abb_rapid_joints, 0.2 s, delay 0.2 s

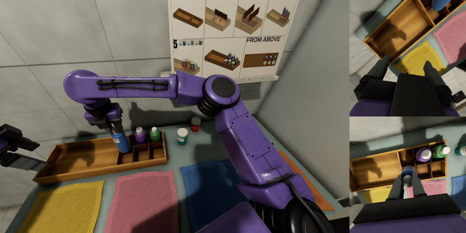R joints 117 7 83 78 -38 -113 -59, 511 39 1005, 19 -6 -98, -26 -97 1, 25. L joints 152 57 41 103 -24 -94 -5, 492 276 1013, 11 -24 -97, -90 -43 0, 94. Torso joints 635. Base. Head -25 42. Camera 127 -34 1358, 67 -31 -67, -42 -91 0
T_ROB_R: MoveAbsJ [117.2,7.2,83.3,77.9,-37.9,-112.5,-58.8], vmax, fine, tool0;
T_ROB_R: g_MoveTo 25.3;
T_ROB_L: MoveAbsJ [151.9,57.1,40.9,102.6,-23.8,-94.0,-5.3], vmax, fine, tool0;
T_ROB_L: g_MoveTo 94.0;
Set_torso [634.6];
Set_base [0.0,0.0,0.0];
Set_head [-25.0,41.9];

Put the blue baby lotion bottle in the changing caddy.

T_ROB_R: MoveAbsJ [113.5,4.8,83.9,66.3,-41.2,-114.0,-66.7], vmax, fine, tool0;
T_ROB_R: g_MoveTo 19.3;
T_ROB_L: MoveAbsJ [152.1,57.2,40.9,102.6,-23.7,-94.2,-5.2], vmax, fine, tool0;
